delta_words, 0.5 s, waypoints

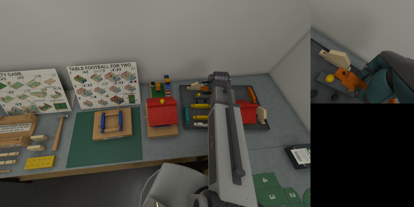R 351 741 568, 13 99 -5, 21 2 98, 13, tips 14 33 121, 24 61 123, 6 61 122, -8 28 65, -16 31 56. Base. Head 29 59. Camera 896, 0 86 52, 100 0 0

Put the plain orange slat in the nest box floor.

R left 184 up 38 near 50 tipnear 3 ccw 6 tipright 4 close 13t502517494i499493498m499491496r500500499l501500501 B500500500 E499500
